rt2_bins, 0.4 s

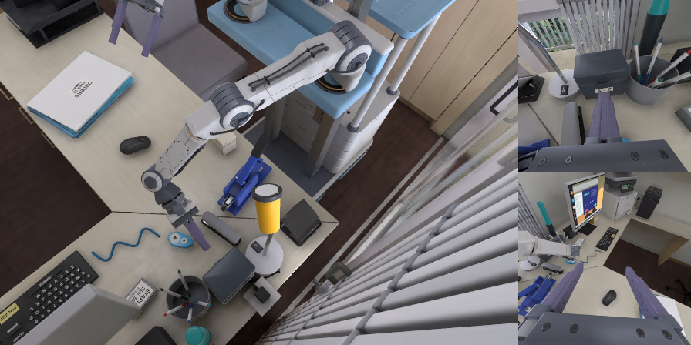R 674 -190 1219, 77 28 -57, 38 -92 5, 80. L 833 229 856, 6 82 -57, 100 -8 -1, 0. Camera 940 487 1855, -35 -28 -89, -71 71 5

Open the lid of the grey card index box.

0 128 128 128 128 128 128 0 127 128 127 127 128 129 255
